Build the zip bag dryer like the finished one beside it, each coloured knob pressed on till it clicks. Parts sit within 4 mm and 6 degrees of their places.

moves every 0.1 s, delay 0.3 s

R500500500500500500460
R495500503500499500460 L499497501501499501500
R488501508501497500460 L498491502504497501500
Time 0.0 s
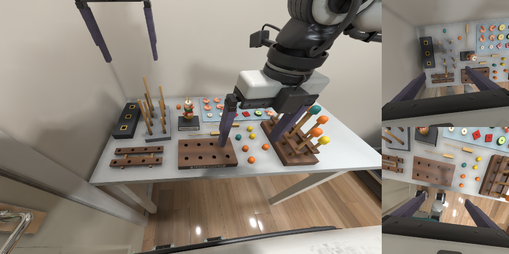C547 R536568299500600500599500511128e610512286 L455539354500600500599500511128e443498285

R477501515501495501500 L496483503507495502500
R466501522502492501460 L493475504510493503500e486480486
R460501526503491501460 L493471506512491504500e485481485
R458502527503491501460 L492469507513491504500e488483486
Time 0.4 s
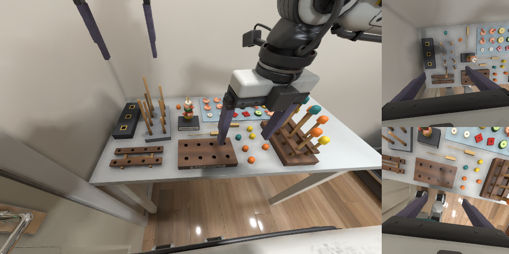C547 R531569303500600501599500516090e605512290 L454535355498600506599501516128e441493282

R458502527503491501460 L492468506513491505500e492486487
R458502527503490502460 L492468506513490505500e497487486
R458501527503490502472 L492468506513490504500
R458501527503491501500 L492468506513491504500
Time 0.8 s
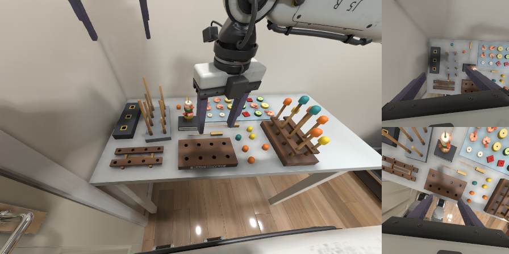C547 R513570315498600504596500530058e587510300 L451521358489596524595504530128e436486276

R458502527503491501500 L492468505513491504500
R458502528504490502500 L492469505513491505500
R458502528504490502500 L493474504511492504500
R458503528503491502500 L495481503507495503500
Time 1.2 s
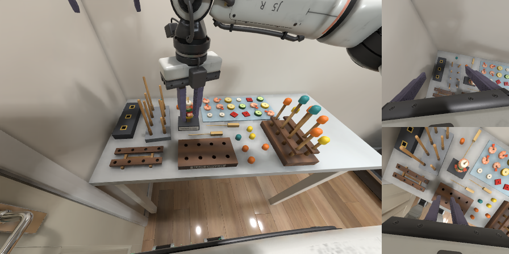C547 R494570326496600507590500543030e569512305 L447507360478589540590502544128e436480271

R462512525503492502500 L497490502504497502500
R469524521503493501500 L499496501
R480528514503495501500
R491525506
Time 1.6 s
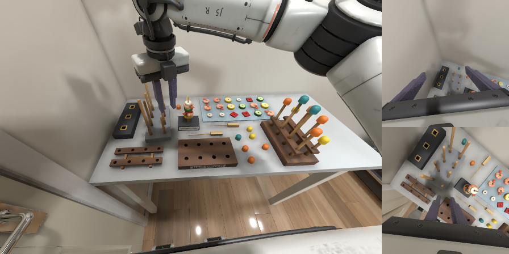C547 R476573338493599509583501556030e551515306 L445498361470582549585500552128e438478268

R498516503
R500506501
hold
hold
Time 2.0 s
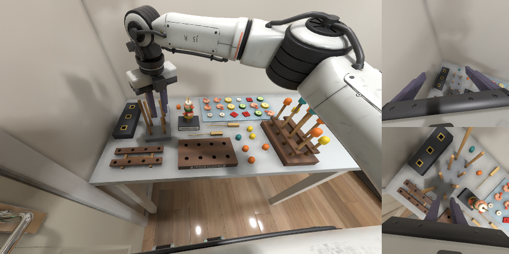C547 R470583342492599511580500559030e545521306 L445498362470582549585500552128e438478268

R500501500
R500507501500499500500e500500500
R500516501
R500522500
R500526500
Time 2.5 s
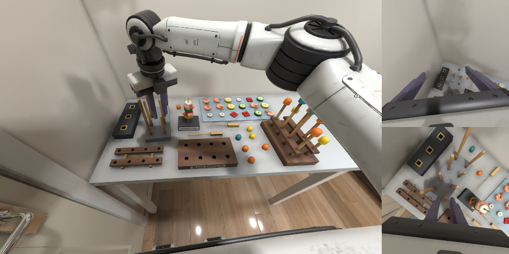C547 R470584342492599512581500559030e546521306 L445498362470582549585500552128e438478268

R500523501
R500518500
R500510500
R500503500
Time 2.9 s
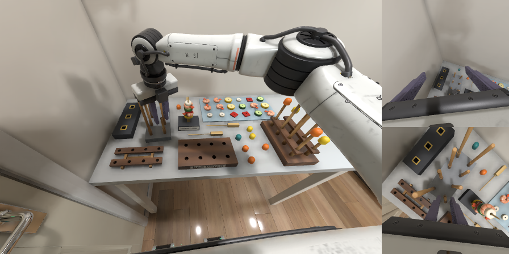C547 R470594342492599511580500560030e546526307 L445498362470582549585500552128e438478268

hold
R500500500499500500470
hold
R500500500500500500500
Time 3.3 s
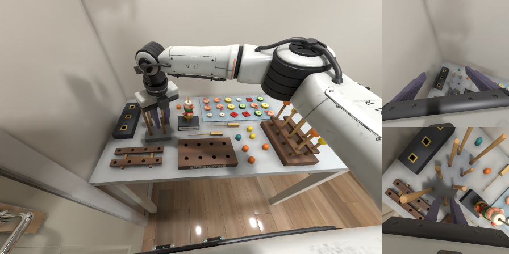C547 R470598342492599511580500560030e546527308 L445498362470582549585500552128e438478268

hold
hold
hold
R500498500
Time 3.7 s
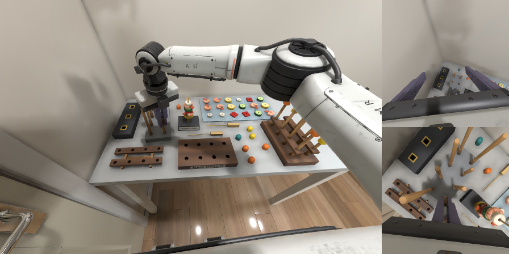C547 R470598342492599511580500560009e546527308 L445498362470582549585500552128e438478268

R500489500
R502480498
R515477493
R529480487
R541488482
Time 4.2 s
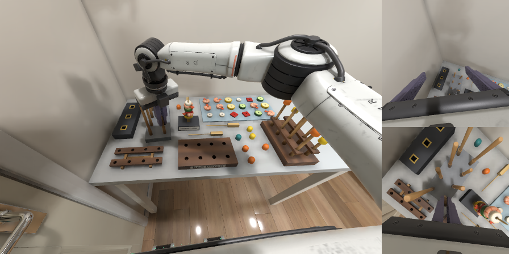C547 R471593342492599511580500560009e547525307 L445498362470582549585500552128e438478268

R546496478
R548499477
R549500477
R550500477e550496487
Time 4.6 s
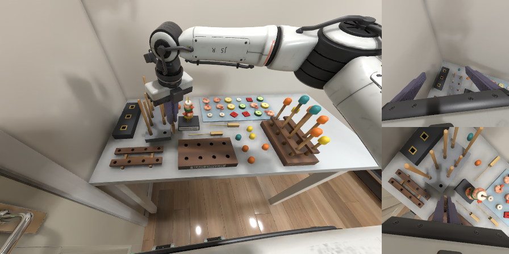C547 R487587334491599512580500560009e566520308 L445498362470582549585500552128e438478268

R549500477
R549500477
R549500477
R549500477
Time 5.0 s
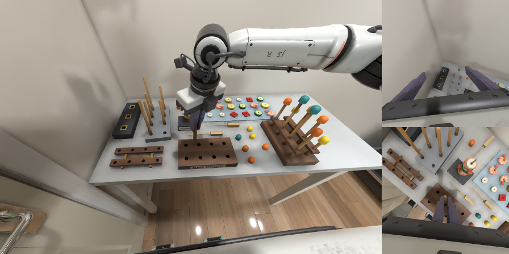C547 R509587324491599512580500560009e588519302 L445498362470582549585500552128e438478268

R545500479
R532505485
R518510492
R507509497
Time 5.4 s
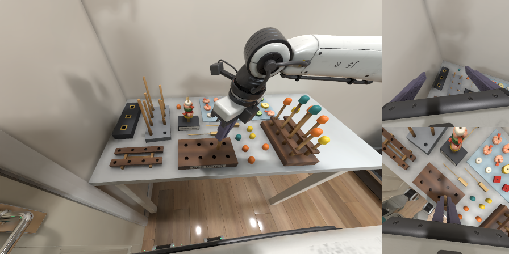C547 R530587314491599512580500560009e609522290 L445498362470582549585500552128e438478268

hold
hold
hold
R500501500
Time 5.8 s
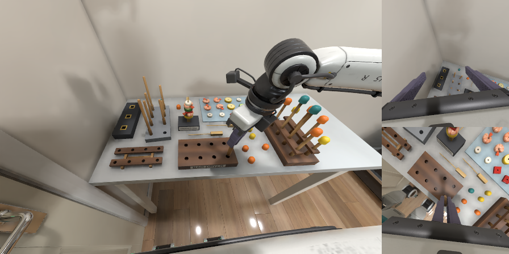C547 R534590312492599511580500560009e613524287 L445498362470582549585500552128e438478268

R500503500
R500504499499500499500
R500505499
R500505500e498498501
R500505500
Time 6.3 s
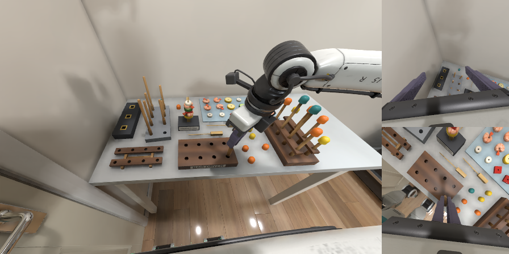C547 R534591312492599510580500560009e613524288 L445498362470582549585500552128e438478268

R499505500
R499505500
R500505500
R500506500
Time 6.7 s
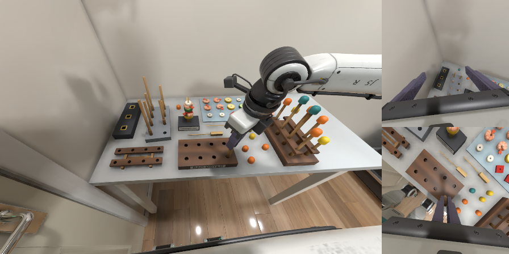C547 R534593312493599510580500560009e612525288 L445498362470582549585500552128e438478268

R500500500
hold
hold
hold
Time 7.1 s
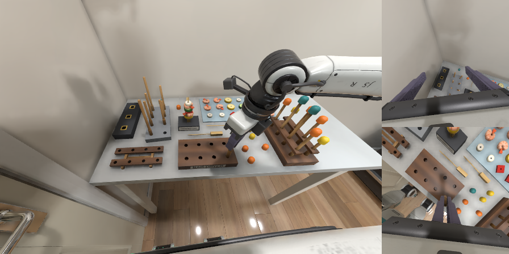C547 R534593312493599510580500560009e612525288 L445498362470582549585500552128e438478268

hold
hold
R500495500
R500491500
R500492500
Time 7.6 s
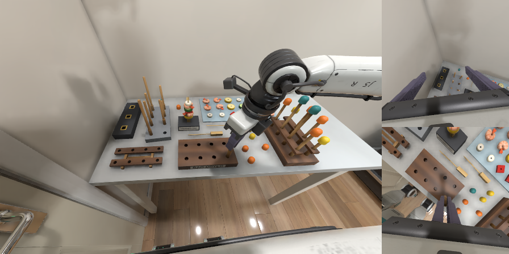C547 R534593312493599510580500560009e612525288 L445498362470582549585500552128e438478268

hold
hold
hold
hold
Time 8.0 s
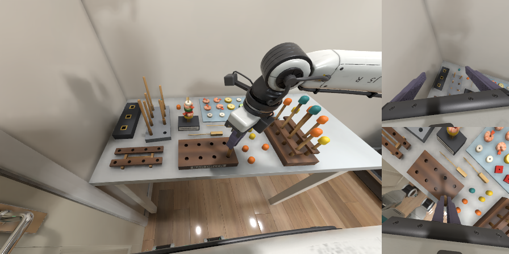C547 R534591312493599510580500560009e612524288 L445498362470582549585500552128e438478268

R500502500
R500504501499500499500
R500505501
R500504500499500499500
R500504500
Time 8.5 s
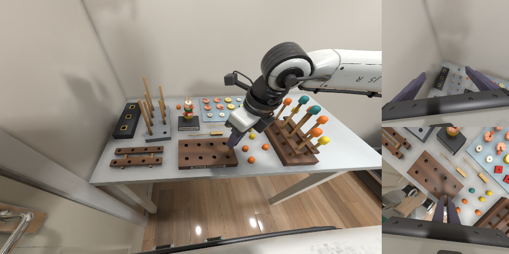C547 R534591312493599510580500560009e612524289 L445498362470582549585500552128e438478268

R500505500
R500505500
R500506500
R500500500
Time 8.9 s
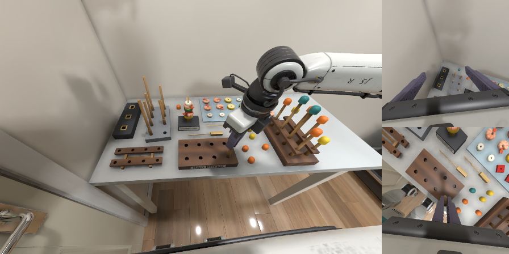C547 R534593312494599509580500560009e611525289 L445498362470582549585500552128e438478268

hold
hold
hold
hold
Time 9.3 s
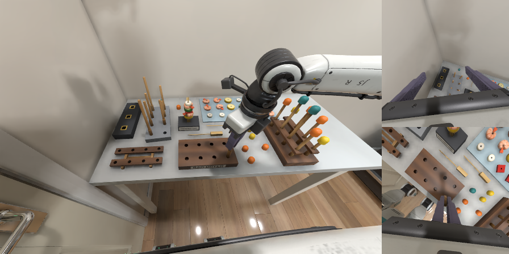C547 R534593312494599509580499560009e611525289 L445498362470582549585500552128e438478268

hold
R500495500
R500491500
R500492500
hold
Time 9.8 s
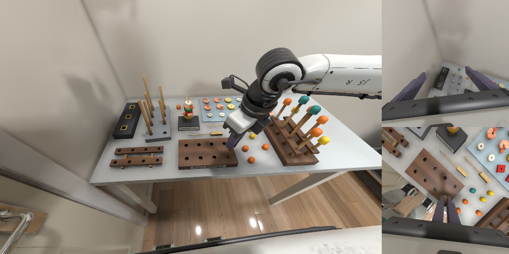C547 R534593312494599509580500560009e611525289 L445498362470582549585500552128e438478268

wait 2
R500500500
R500502500501500501500
R500504499
R500505500
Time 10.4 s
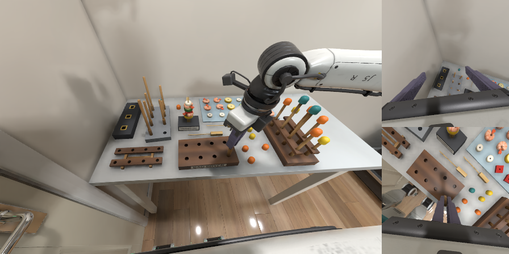C547 R534591312494599509580500560009e611524289 L445498362470582549585500552128e438478268

R500505500
R499505500
R499505500
R500499500
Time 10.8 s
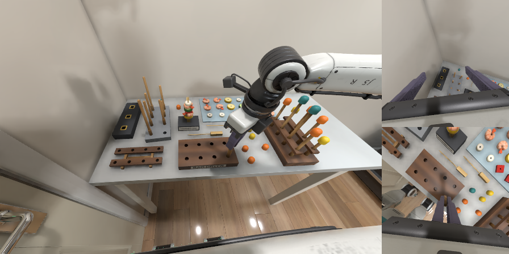C547 R534593312493599509580500560009e612525289 L445498362470582549585500552128e438478268

hold
hold
hold
hold
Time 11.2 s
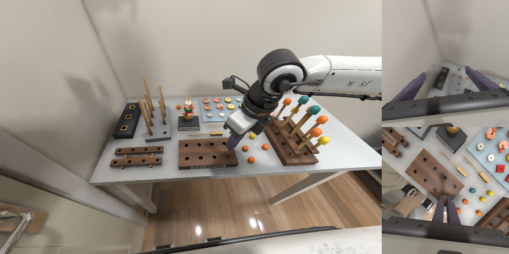C547 R534593312493599509580500560009e612525288 L445498362470582549585500552128e438478268

hold
R499495500
R499491499
R499492499
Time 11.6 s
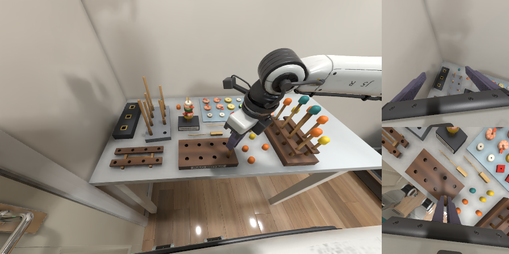C547 R534593312493599509580500560009e612525289 L445498362470582549585500552128e438478268

R500497500
hold
hold
hold
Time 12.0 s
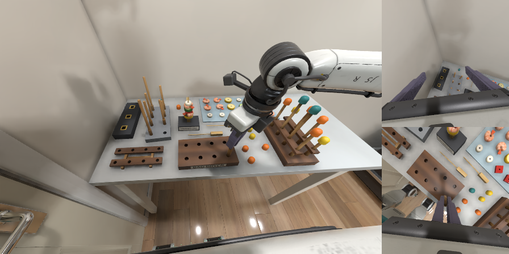C547 R534591312493599509580500560009e612524289 L445498362470582549585500552128e438478268

R500501500501500501500
R499503500
R498504500501500501500
R498504500501500501500
R499504501
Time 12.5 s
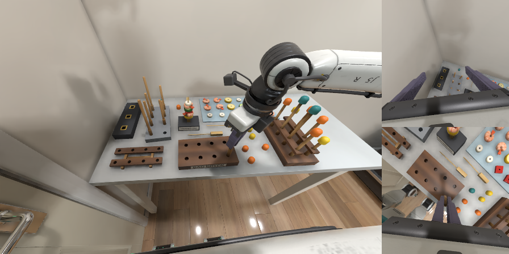C547 R534592312492599510580500560009e612525288 L445498362470582549585500552128e438478268

R499504501
R500499500
R499499500
hold
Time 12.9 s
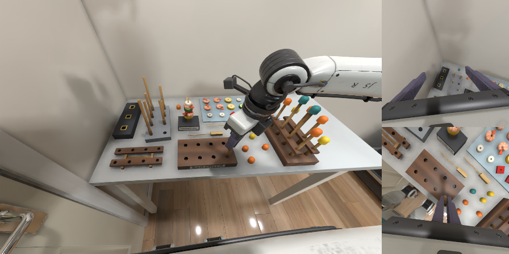C547 R534593312492599511580500560009e612526288 L445498362470582549585500552128e438478268

hold
hold
hold
R499495500
